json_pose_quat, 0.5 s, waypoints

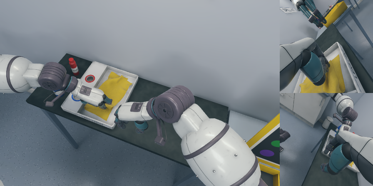R 556 -120 132, 1 0 -100, -6 100 0, 37, tips 21 29 153, 30 87 154, 6 87 154. L 625 56 36, 27 -20 -94, -14 96 -25, 0, tips 30 -54 100, 26 -59 153, 8 -55 93. Base. Camera 314 -240 777, 51 20 -84, 43 -90 4
{"right": {"position": [0.556, -0.120, 0.132], "rotation": [0.003, -0.032, 0.999, -0.001], "gripper": 0.037, "thumb": [0.021, 0.029, 0.153], "index": [0.030, 0.087, 0.154], "middle": [0.006, 0.087, 0.154]}, "left": {"position": [0.625, 0.056, 0.036], "rotation": [0.127, -0.086, 0.982, -0.115], "gripper": 0.000, "thumb": [0.030, -0.054, 0.100], "index": [0.026, -0.059, 0.153], "middle": [0.008, -0.055, 0.093]}, "base": [0.000, 0.000, 0.000]}

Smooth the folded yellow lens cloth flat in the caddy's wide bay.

{"right": {"position": [0.556, -0.120, 0.133], "thumb": [0.021, 0.030, 0.153]}, "left": {"position": [0.627, 0.057, 0.021], "rotation": [0.128, -0.086, 0.981, -0.115], "index": [0.026, -0.060, 0.154], "middle": [0.009, -0.054, 0.093]}}
